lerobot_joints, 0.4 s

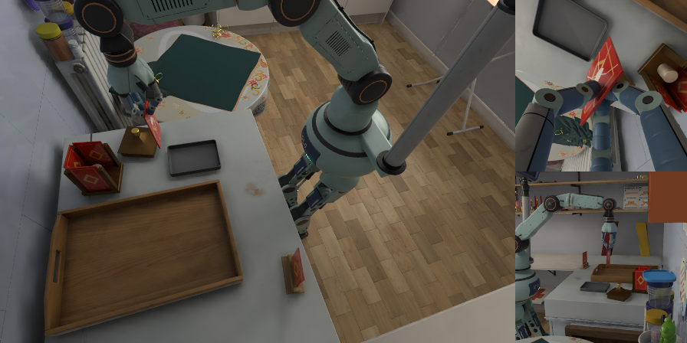R joints 1 38 56 0 83 4, 611 -11 268, -3 -1 -100, 100 -8 -3, 0, tips 0 -9 147, 5 4 146, -6 4 146. Torso joints 313. Base. Camera 509 526 775, -21 -49 -85, -96 28 7
{"j1.pos": 0.9, "j2.pos": 37.8, "j3.pos": 55.7, "j4.pos": -0.3, "j5.pos": 83.3, "j6.pos": 3.8, "grip.pos": 0, "thumb_x.pos": 0.0, "thumb_y.pos": -9.0, "thumb_z.pos": 146.6, "index_x.pos": 5.0, "index_y.pos": 4.5, "index_z.pos": 146.2, "middle_x.pos": -5.9, "middle_y.pos": 4.3, "middle_z.pos": 146.1, "t1.pos": 313.2, "forward.pos": 0.0, "left.pos": 0.0, "turn_left.pos": 0.0}

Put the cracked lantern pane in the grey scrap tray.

{"j1.pos": 2.1, "j2.pos": 33.8, "j3.pos": 66.7, "j4.pos": 0.2, "j5.pos": 91.1, "j6.pos": 0.5, "grip.pos": 7, "thumb_x.pos": 0.0, "thumb_y.pos": 8.0, "thumb_z.pos": 137.0, "index_x.pos": -13.7, "index_y.pos": -7.7, "index_z.pos": 131.5, "middle_x.pos": 12.5, "middle_y.pos": -7.7, "middle_z.pos": 132.2, "t1.pos": 313.2, "forward.pos": 0.1, "left.pos": 0.0, "turn_left.pos": 0.0}
